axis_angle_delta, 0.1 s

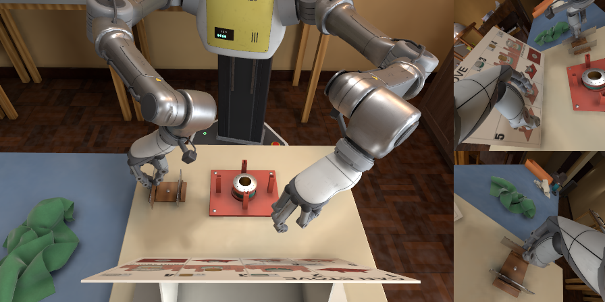R 719 -89 49, -1 0 -100, 24 -97 0, 0, tips 17 42 133, 26 56 135, 6 57 134, -11 43 68. L 790 250 135, 1 0 -100, -66 75 -1, 69, tips 12 -8 134, 26 -93 135, 7 -93 135, -11 -43 72. Camera 1151 177 667, -67 -13 -73, -21 98 2

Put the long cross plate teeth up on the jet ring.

right position: -0.1 0.4 2.2; rotation: -0.06 -0.08 1.00 7.0; thumb: 0.1 0.8 -0.3; index: -0.1 -0.5 -0.2; middle: 0.0 -0.3 -0.2; ring: 0.0 0.0 -0.2
left position: 0.0 0.0 0.0; gripper: 6.9; thumb: 0.0 0.0 0.0; index: -0.1 0.0 0.0; middle: 0.0 0.0 0.0; ring: 0.0 0.0 0.0
